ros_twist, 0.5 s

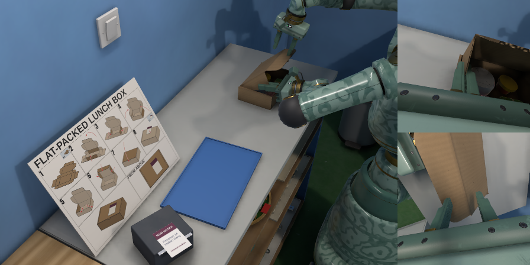R 504 -30 183, 21 0 -98, 98 -3 21, 46. L 521 93 86, 98 1 -22, 2 -100 3, 1. Base. Camera 60 1347 971, 38 -66 -64, -87 -50 0

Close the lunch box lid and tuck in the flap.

right_twist: {linear: {x: 0.009, y: 0.001, z: -0.052}, angular: {x: -0.01, y: 0.11, z: 0.01}}
right_gripper: {position: 0.046}
left_twist: {linear: {x: 0.000, y: 0.000, z: 0.000}, angular: {x: 0.00, y: 0.00, z: 0.00}}
left_gripper: {position: 0.000}
cmd_vel: {linear: {x: 0.000, y: 0.000}, angular: {z: 0.000}}
